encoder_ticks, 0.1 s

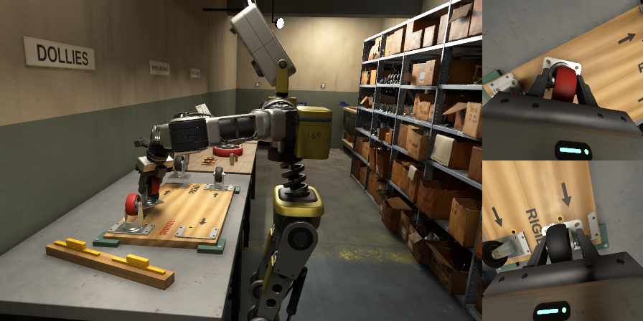R joints 49 44 -44 101 -103 96 -43, 452 -188 108, 1 31 -95, 100 -6 0, 52. L joints 87 45 -98 110 -107 60 29, 477 118 111, 31 -25 -91, -64 -77 0, 49. Torso joints 466. Base. Camera 98 1209 470, 6 -97 -22, -100 -7 3
2605,2549,1552,3197,876,3136,1558,52,3040,2566,937,3298,831,2736,2381,49,466,0,0,2048

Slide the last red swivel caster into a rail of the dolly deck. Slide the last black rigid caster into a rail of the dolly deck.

2629,2492,1524,3162,854,3134,1565,42,3043,2634,930,3365,869,2716,2258,39,465,0,0,2048
